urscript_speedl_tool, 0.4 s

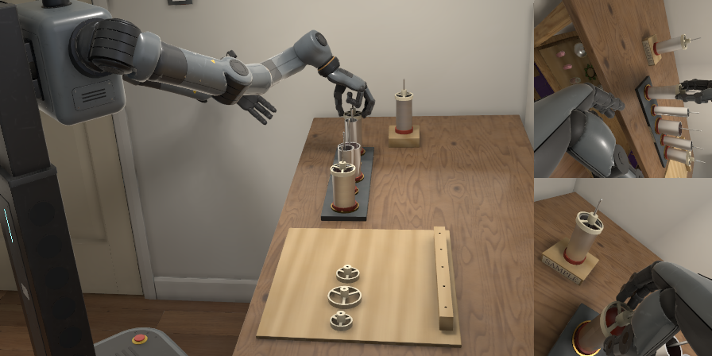R 190 680 1932, 0 100 3, 98 0 -21, 47, tips 17 14 123, 26 77 125, 6 78 124, -14 43 56. L -86 684 2090, 28 -3 -96, -71 -68 -18, 96, tips 17 13 122, 29 -106 123, 6 -107 125, -18 -107 121. Base. Camera 821, -3 41 91, 100 8 0

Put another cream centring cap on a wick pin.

speedl(in_tool([0.000, 0.000, 0.014, 0.00, 0.00, 0.00]), a=5) # right
rq_move(169) # right
set_thumb([0.000, 0.000, 0.000]) # right
set_index([0.000, 0.000, 0.000]) # right
set_middle([0.000, 0.000, 0.000]) # right
set_ring([0.000, 0.000, 0.000]) # right
speedl(in_tool([0.000, 0.000, 0.000, 0.00, 0.00, 0.00]), a=5) # left
rq_move(0) # left
set_thumb([0.000, 0.000, 0.000]) # left
set_index([0.000, 0.000, 0.000]) # left
set_middle([0.000, 0.000, 0.000]) # left
set_ring([0.000, 0.000, 0.000]) # left
set_base([0.000, 0.000, 0.000])
